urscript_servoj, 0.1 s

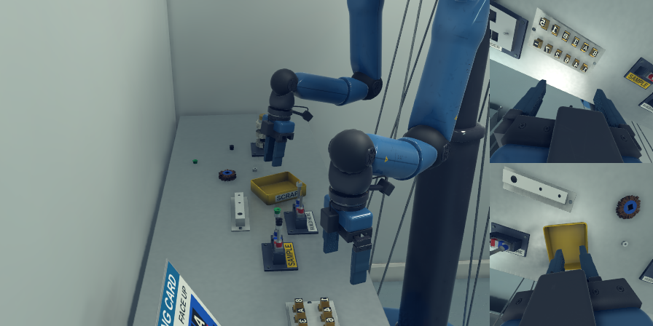R joints -14 -15 122 0 -98 3, 366 -143 104, 16 4 -99, 20 -98 -1, 32. L joints 29 13 101 0 -114 -29, 451 420 149, 0 0 -100, 0 -100 0, 94. Torso joints 841. Base. Camera 886 1144 735, -29 -86 -42, -94 33 -2
servoj([-0.2504, -0.2550, 2.1316, -0.0013, -1.7092, 0.0443]) # right
rq_move(169) # right
servoj([0.5043, 0.2257, 1.7552, 0.0004, -1.9812, -0.5041]) # left
rq_move(0) # left
set_torso([0.841])
set_base([0.000, 0.000, 0.0000])

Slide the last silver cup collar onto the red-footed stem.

servoj([-0.0655, -0.2870, 2.1038, -0.0031, -1.6467, 0.0204]) # right
servoj([0.5033, 0.2253, 1.7560, -0.0005, -1.9814, -0.5035]) # left
set_base([0.000, 0.000, -0.0001])
